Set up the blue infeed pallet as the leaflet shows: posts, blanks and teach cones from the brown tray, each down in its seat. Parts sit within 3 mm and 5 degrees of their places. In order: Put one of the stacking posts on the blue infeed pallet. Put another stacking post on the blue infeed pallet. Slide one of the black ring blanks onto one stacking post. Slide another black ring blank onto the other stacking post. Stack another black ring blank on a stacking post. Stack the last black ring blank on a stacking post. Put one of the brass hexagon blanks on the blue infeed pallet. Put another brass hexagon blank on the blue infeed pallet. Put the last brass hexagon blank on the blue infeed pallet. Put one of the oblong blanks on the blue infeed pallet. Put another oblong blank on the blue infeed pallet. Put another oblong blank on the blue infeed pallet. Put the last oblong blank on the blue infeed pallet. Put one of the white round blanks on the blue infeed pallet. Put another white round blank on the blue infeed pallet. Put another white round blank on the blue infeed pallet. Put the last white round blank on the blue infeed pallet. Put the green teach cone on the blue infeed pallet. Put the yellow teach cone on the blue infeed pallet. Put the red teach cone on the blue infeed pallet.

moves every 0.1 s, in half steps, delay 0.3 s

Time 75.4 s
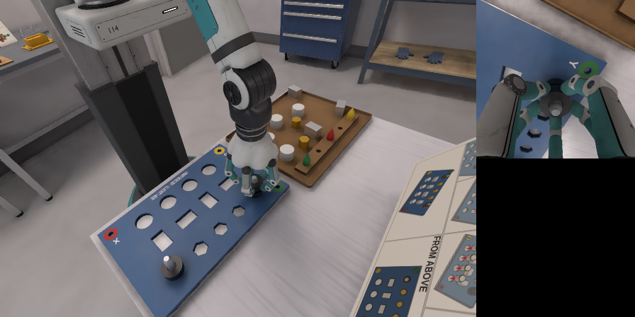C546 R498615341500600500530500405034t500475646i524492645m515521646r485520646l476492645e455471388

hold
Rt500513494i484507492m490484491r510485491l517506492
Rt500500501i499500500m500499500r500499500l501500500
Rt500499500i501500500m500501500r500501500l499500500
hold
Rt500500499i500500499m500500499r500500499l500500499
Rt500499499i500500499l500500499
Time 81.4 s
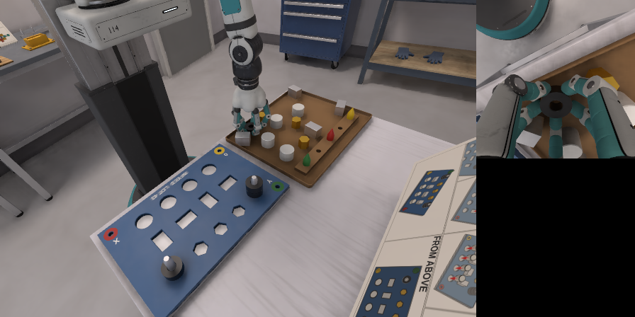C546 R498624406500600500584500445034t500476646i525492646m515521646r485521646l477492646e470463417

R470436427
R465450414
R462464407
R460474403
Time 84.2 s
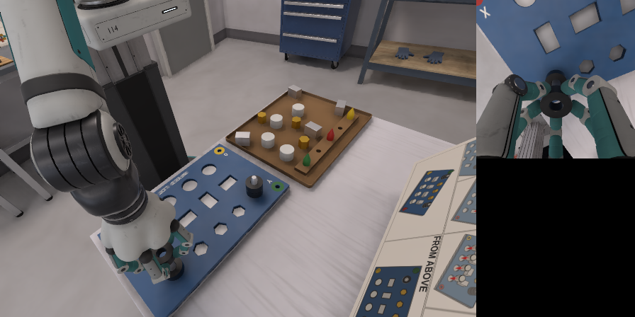C546 R455604295500600500584500446034t500476646i524492646m515521646r485521646l477492646e429477370

R499508502
R500506503
R500508503
R499514502
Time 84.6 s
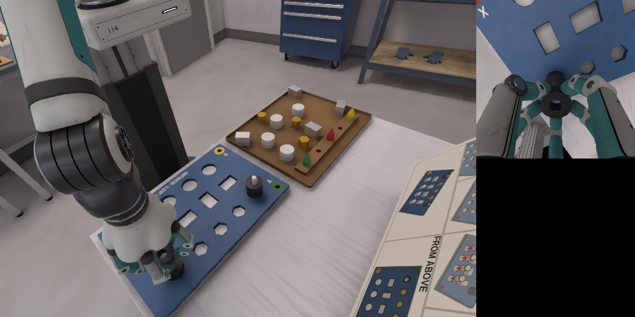C546 R455605295500600500584500446034t500476646i524492646m515521646r485521646l477492646e429477369

R499532502
R499546502
R499536502t500524486r518470478
R499516502
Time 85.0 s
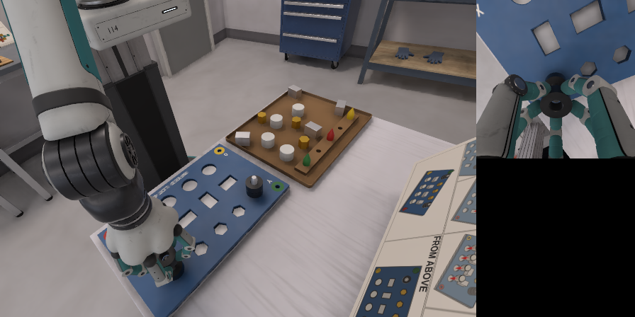C546 R456609295500600500584500446034t500476646i524492646m515521646r485521646l477492646e429479369

R499504502
hold
hold
hold
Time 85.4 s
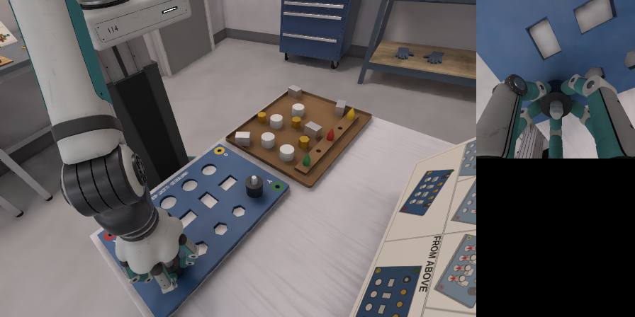C546 R455616295500600500584500446034t500476646i524492646m515521646r485521646l477492646e430485367

Rt500516492i477507487m487481488r512479488l521508488
Rt500504498i494502498m497495498r503495498l505502498
Rt500499500i501500500m501500500r500501500l499500500
hold
Rt500499500m500500499r500500499
Ri500500499m500500499l500500499
Rt500497500i502499500m501502500r498502500l498499500
Ri502499500r498502500l497499500
Ri502499500m501502500
Rm501501500
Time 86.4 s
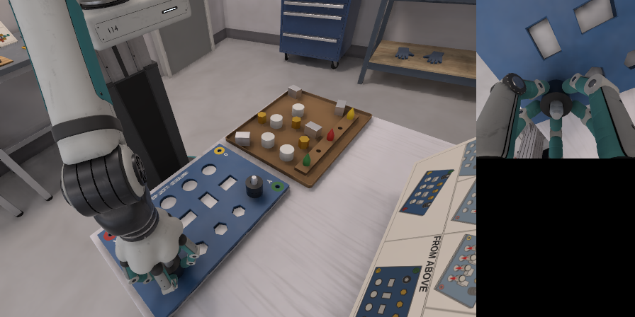C546 R456615295500600500584500446040t500473646i527491646m517523646r484523646l474491646e430485367

R500494503t500499500l499500500
R500482503l499500500
R499466502
R499452502t500499500
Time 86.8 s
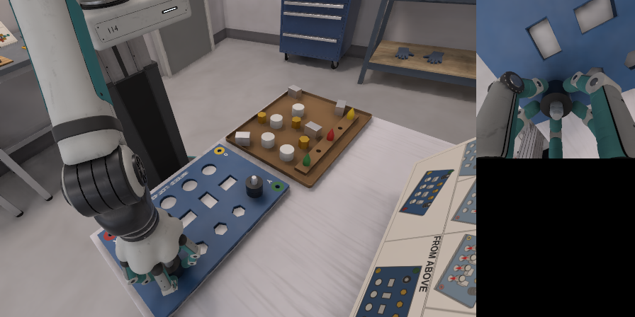C546 R455616295500600500584500446044t500470646i529490646m518524646r482525646l472490646e430485367

R504448508
R519456524500498500500
R538468543
R554478561500496500500
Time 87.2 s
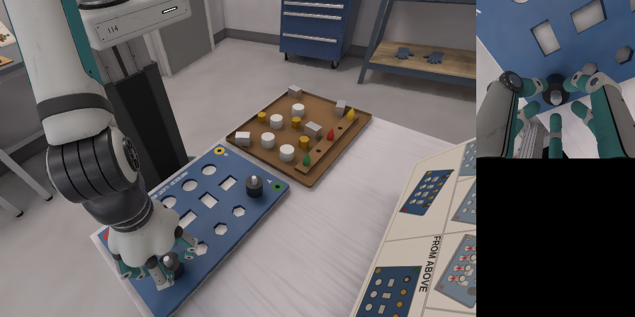C546 R456608295500600500584500446045t500469646i529490646m518524646r482525647l471490646e429480368

R565486574500494500500
R570492580500492500500
R571496578500492500500
R571498578502494501500
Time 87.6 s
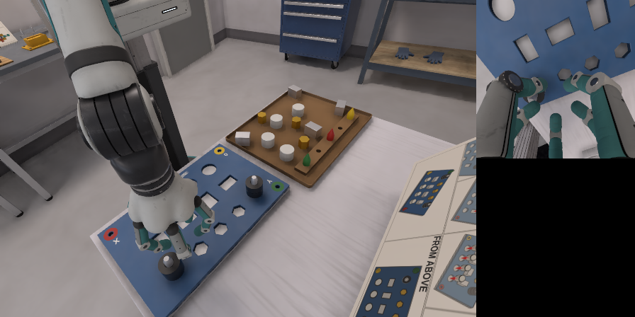C546 R465602306500600500585500448045t500469646i529490646m518524646r482525647l471490646e433471374

R570498580503494500500
R570498580501492498500
R568496579500494500500
R568498579500494500500
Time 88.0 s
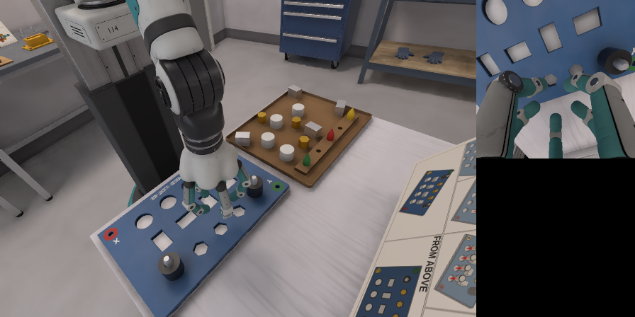C546 R481601323499600500588500452045t500469646i529490646m518524646r482525647l471490646e441466382

R571500578501492498500
R571498578501492498500
R570498577501494498500
R568500579501494498500
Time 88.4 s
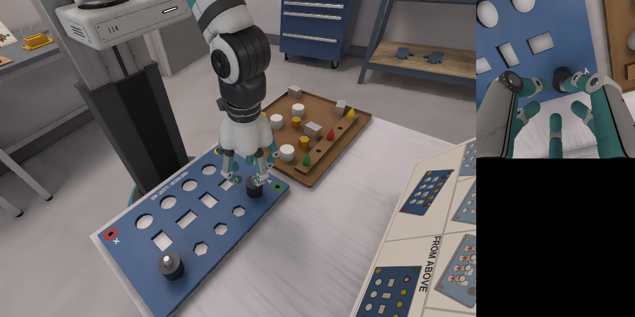C546 R497601341499600500590500457045t500469646i529490646m518524646r482525647l471490646e450463391

R568504579500494500500
R570508577500494500500
R568512576501492498500
R565518576501492498500
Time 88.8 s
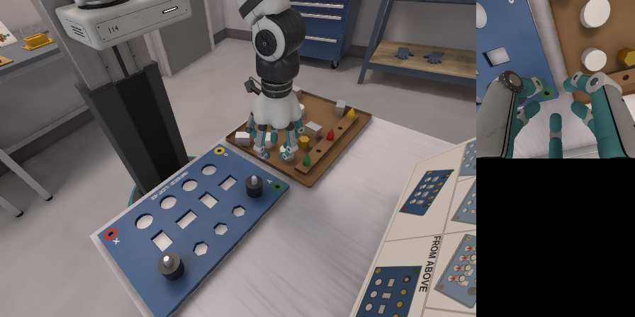C546 R511601356500600500592500461045t500469646i529490646m518524646r482525647l471490646e459462400

R562524571501494498500
R553536560501496498500
R538542543501496498500
R518538523
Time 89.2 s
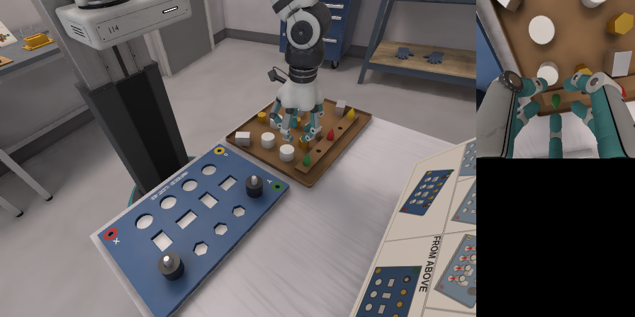C546 R529605376499600500594500467045t500469646i529490646m518524646r482525647l471490646e468466408

R505528506
R499512502
R497500500
hold
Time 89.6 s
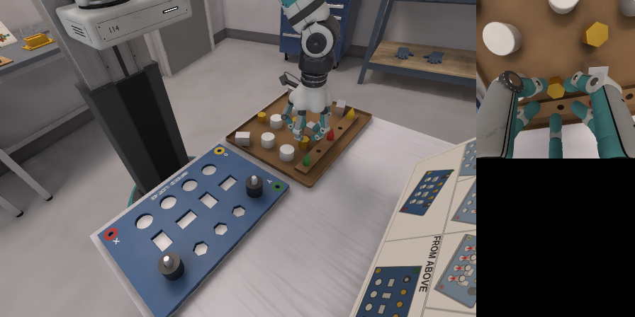C546 R536614384499600500595501469045t500469646i529490646m518524646r482525647l471490646e474474412

hold
hold
hold
R497498498
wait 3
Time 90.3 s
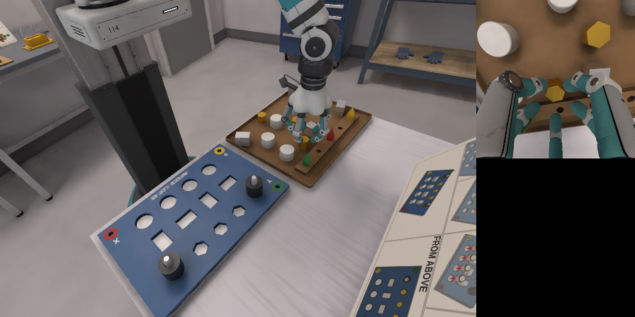C546 R536615384500600500595500469045t500469646i529490646m518524646r482525647l471490646e475476412

Rt500503500i497501500m498498500r502497500l503501500
Rt500504500i496502500m497497500r503496500l504502500
Rt500504500
Rt500501500i499501500m499499500l501501500
Rt500507497i491503496m494492496r506492496l509503496
Rt500501500i499500500m499499500r500499500l501500500
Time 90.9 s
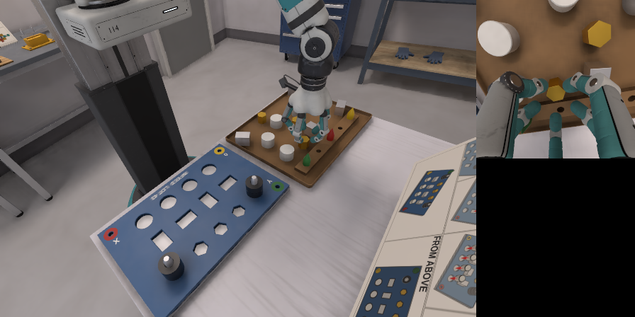C546 R536615384500600500595500469043t500470646i528491646m518524646r483524647l472490646e475476412

Rt500503499i495501498m497496498r503496498l505501498
Rt500496502i504498502m503504502r498503502l496499502
R497508500t500499500i500500501m500500501r500500501l499500500
R497520500500502500500t500504499i494502498m497495498r504495498l505502498
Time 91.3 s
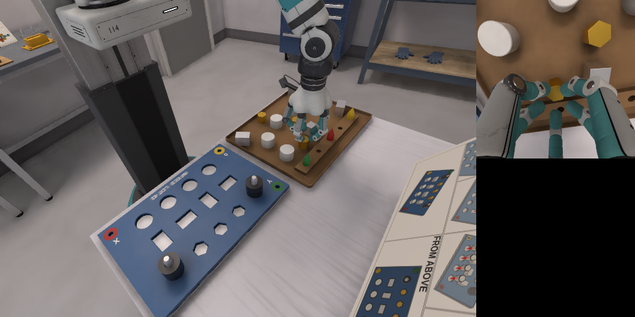C546 R536615384500600500595500469031t500476645i522493645m514519645r487519645l478493645e475476412

R497528500t500510496i487504494m492489494r508489493l512504494
R497528500498502499500t500499501i502499501m501502501r498502501l498499502
R497520500t500496502i507498503r495506503
Rt500494503i508498504m505508504r494508504l493498504
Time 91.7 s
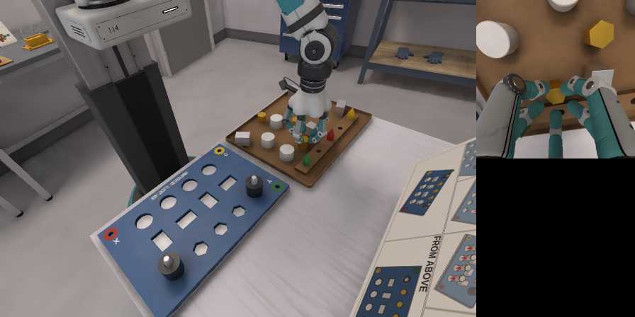C546 R536618384500600500595500468031t500475646i522493646m514519645r487518646l478493645e476478412

Ri505499502r496505502l495498502
R497496500t500499501i501500501m501501501r499502501l499500501
Rt500502500i499500500r501499500l501500500
Rt500506500i495502500m498496500r503496500l505502500
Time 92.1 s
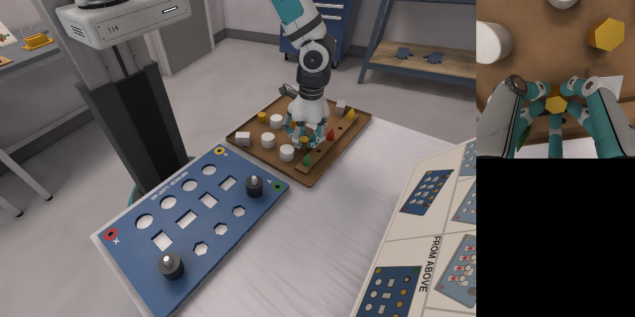C546 R536622384500600500595500468033t500475646i523492646m514520646r486520646l477492646e477481411

Rt500507499i494502499m497495499r504495499l506502499
Rt500506500i494502500m497495500r503495500l506502500
Rt500502500i494502500m497496500r503495500l506502500
Rt500502499i498501499m499499499r501498499l503501499
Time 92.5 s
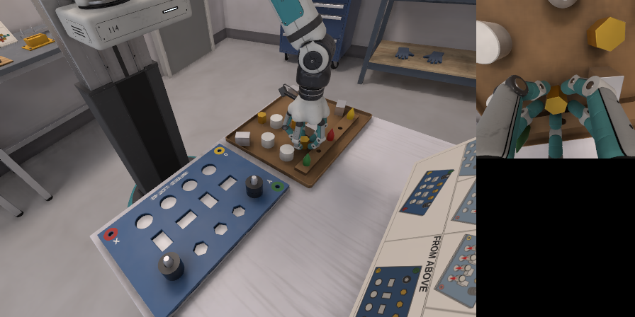C546 R536622384500600500595500467034t500476647i524492647m515521647r485520647l476492647e477481411

Rt500512493i485505491m491488491r510487491l516505490
Rt500521487i473509481m483478482r517477481l527509480
Rt500525483i467510475m480473476r520472475l533511474
R498486499t500524485i469510476l532510476
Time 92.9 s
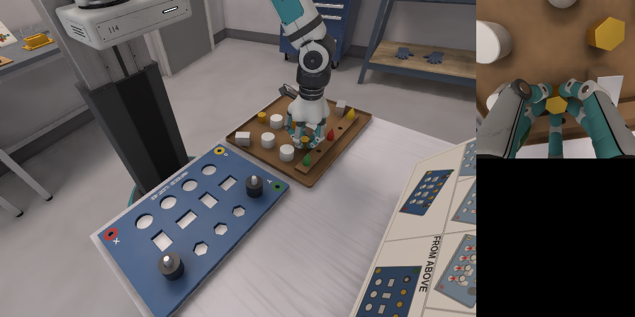C546 R536622384500600500595500467026t500479648i520494648m513517647r487517648l480494648e477480411

R496474499r518472476
R492454494
R485438486i470510477
R473430470
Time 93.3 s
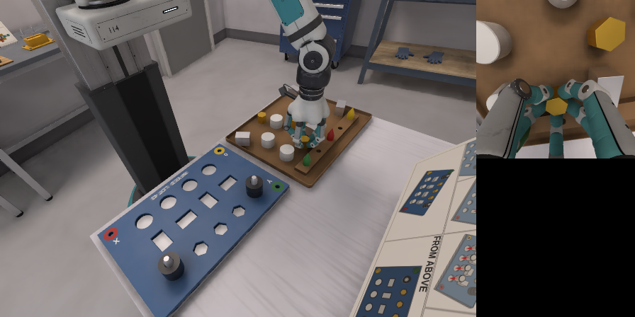C546 R536621384500600500595500467022t500482645i518494646m512515645r490517646l481494646e477480411

R454434451502502501500
R442446437
R437460430500502500500
R434472428500504500500
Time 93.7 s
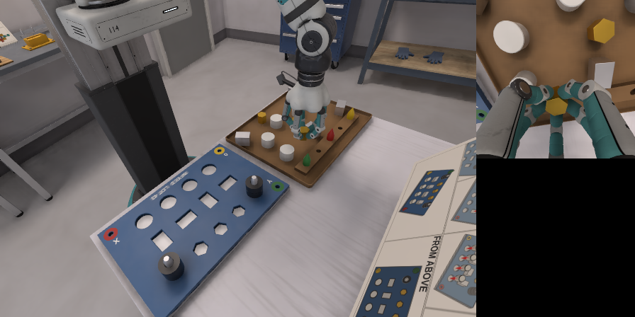C546 R533610380500600500595499467022t500482646i518494646m512515645r490517646l481494646e472471411

R432480427m480475478r517471476
R431488426499502502500
R430492423
R430496423500504500500
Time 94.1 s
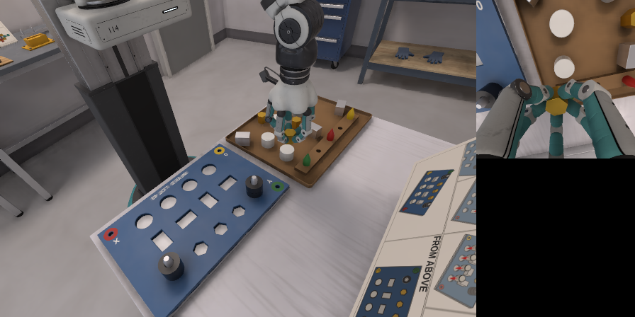C546 R522601367500600500594500466022t500482646i518494646m512515645r490517646l481494646e462463404

R432498424
R431500426
R431502426497502500500
R431506426497504500500
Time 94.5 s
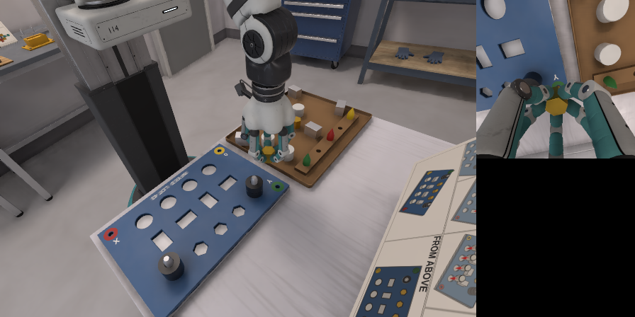C546 R505599348500600500593500463022t500482646i518494646m512515645r489517646l481494646e454461396

R432510424500504500500
R437520430
R444532438499502502500t500522486r516470476l532510476
R461542458
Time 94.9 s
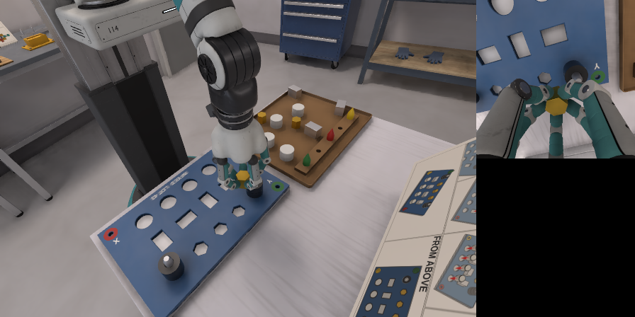C546 R492600333500600500592500462022t500482646i518494646m512515645r489517646l481494646e447464387

R480550480
R494546495
R497534500
R499516502
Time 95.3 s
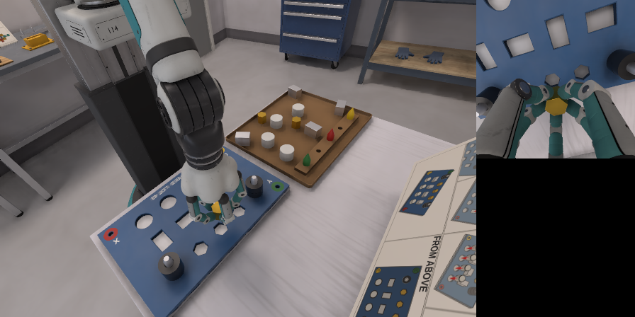C546 R478608317500600500592500460022t500482646i517495645m511515645r489516646l481494646e442471378

R499504502
hold
hold
hold
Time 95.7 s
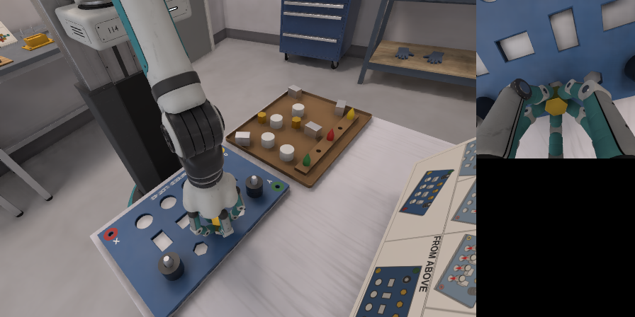C546 R478616317499600500592501460022t500482646i517495645m511515645r489516646l481494646e443477376

hold
hold
R500496503
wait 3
R497502500500504500500
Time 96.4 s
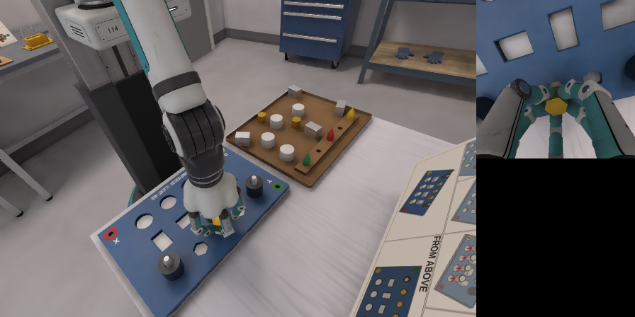C546 R478616317499600500592500460022t500482646i517495645m511515645r489516646l481494646e443477376

R496508502
R496510502r516470475l532511475
R499508502498502499500
R499508502
R499508502
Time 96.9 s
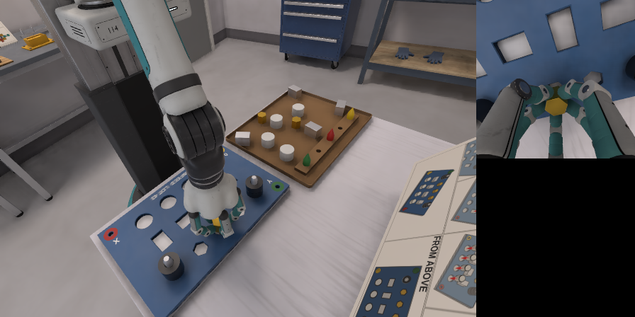C546 R478617317499600500591501459022t500482646i517495645m511515645r489516646l481494646e443478376

R499510502
R499510502
hold
R497500500
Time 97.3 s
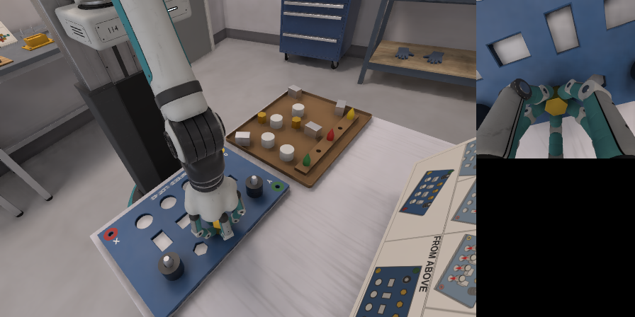C546 R478620317500600499591500458022t500482646i517494645m511515645r489516646l481494646e443480375

hold
hold
Rt500517491i477508485m484481485r513477483l526509483
Rt500506497i491503496m494493496r504491495l509503495
Rt500499500i500500501m500500501r500500501l500500501
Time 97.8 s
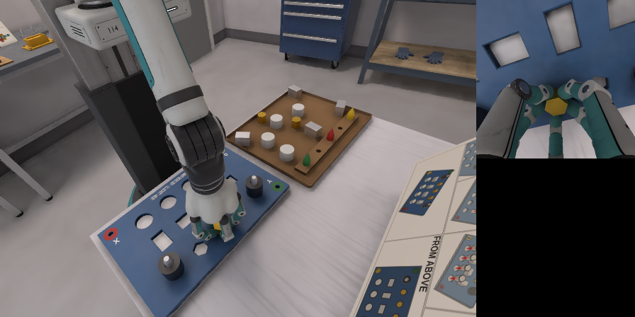C546 R478621317500600499591500458023t500481646i518494646m512516646r488517646l480494646e444481375

Ri501500500m500501500r500501500l499500500
Rt500500499m500500499
R499502502t500500499i500500499m500500499r500500499l500500499
Rt500498499i502499499m501502499r498501499l498499499
Rt500497499i503499499m502502499r498502499
Rt500497500m502503499r498502499l498499499
Rt500499500i501500500m501501500r499501500l499500500
R497496500t500500501i501500501m500500501
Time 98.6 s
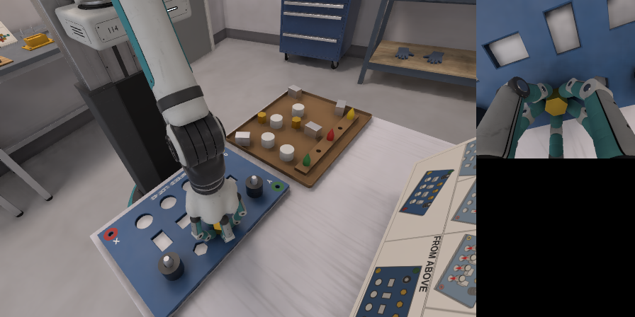C546 R478621317500600499591500458027t500479646i520494646m513517646r488519646l479493647e444481375

R499484502t500499501m500500501r499500501l499500501
R499468502i501499501m500501501
R501452506
R502444514t500499500i501499500
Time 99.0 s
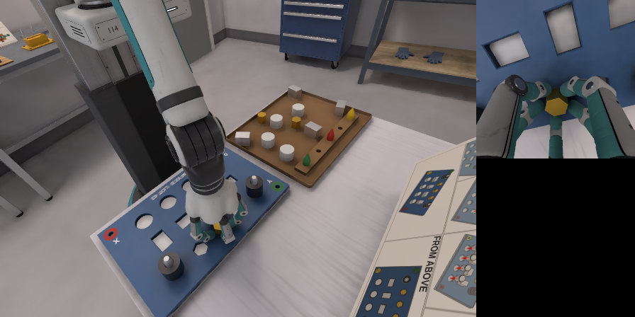C546 R478621317500600499591500458032t500477645i522493646m515519645r486520645l477493646e444481375

R510450540
R520462567i501500500
R527474590503502500500
R529482602
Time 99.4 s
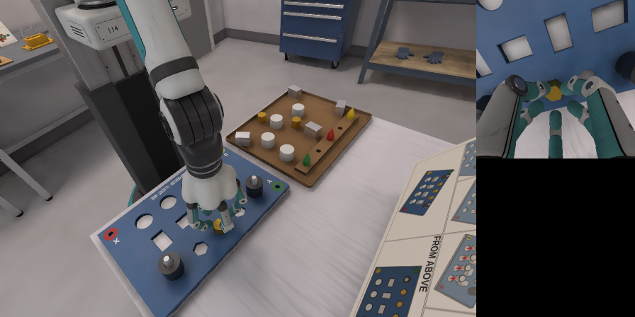C546 R478611319500600499591500458033t500475646i523492646m514520646r485520646l476492647e442473378

R529490604500502500500
R531496606
R531498606
R529498604
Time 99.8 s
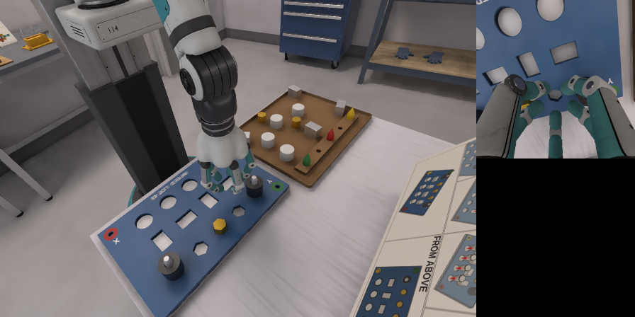C546 R484606340500600500590500457034t500475646i524492646m514520646r485520646l476492647e446463387

R529498604501502498500
R529498604
R529498604503502500500
R529500604
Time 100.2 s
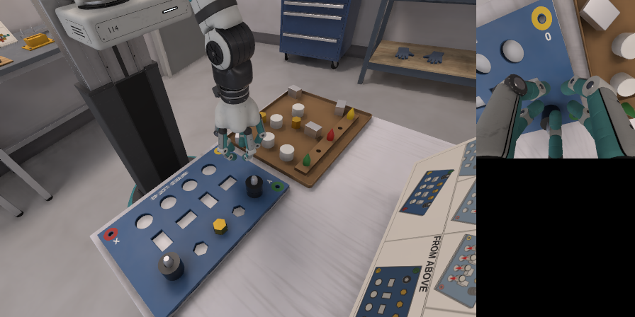C546 R492606363500600499590500456034t500475646i524492646m514520646r485520646l476492647e451456398

R529500604
R529502604500502500500
R529508604
R529512602501502498500
